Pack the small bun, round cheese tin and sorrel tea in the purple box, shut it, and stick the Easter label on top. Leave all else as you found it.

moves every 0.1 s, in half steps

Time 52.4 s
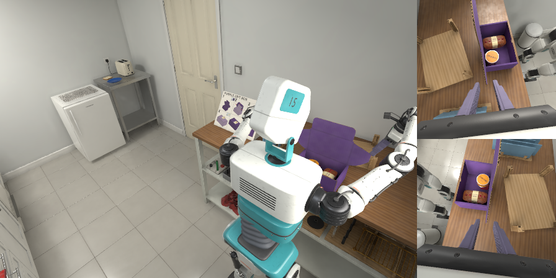C534 R696697490474593527571500571038e665656419 L620697564527593473430500429038e547661538

hold
hold
R494532510 L508532492502500500500
R485564517500498500500 L517564487
R481576521 L521576485
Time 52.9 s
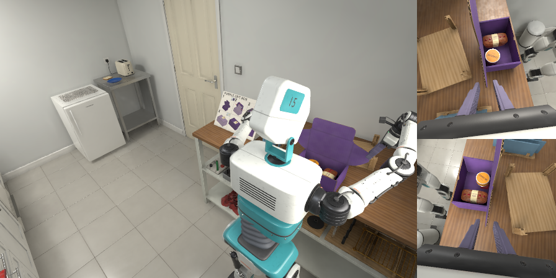C534 R695704492474593526570500571038e667660417 L622704563527593475430501429038e546666540

R481568519500500502500 L521568483
R485548513 L515550485
R492528508 L508528492
R496512504 L504512496
L500504498
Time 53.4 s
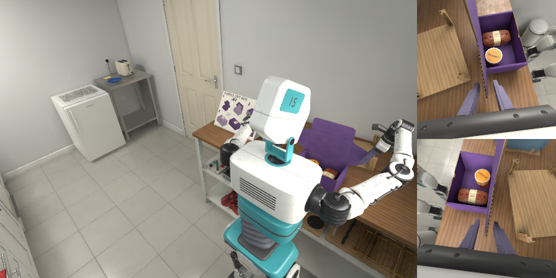C534 R691716495473593526570500571038e668667416 L626716560527593474429501429038e546673540

hold
R500500500500500500462 L500498500500500500462
hold
L500500500
hold
